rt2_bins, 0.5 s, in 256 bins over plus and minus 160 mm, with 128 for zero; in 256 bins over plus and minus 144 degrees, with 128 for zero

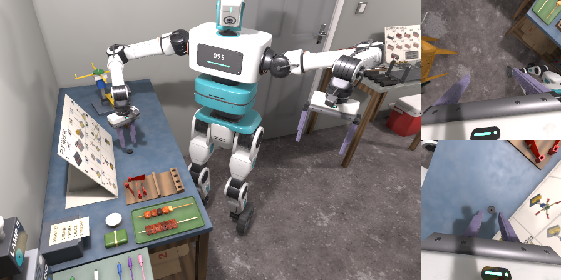R 406 -316 57, -1 0 -100, 95 -30 -1, 44. L 351 472 325, 0 0 -100, 0 -100 0, 128. Base. Camera 1170 453 871, -72 -33 -60, -45 89 5

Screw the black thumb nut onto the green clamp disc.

0 130 131 115 128 128 129 167 128 128 128 128 128 128 0 128 128 128
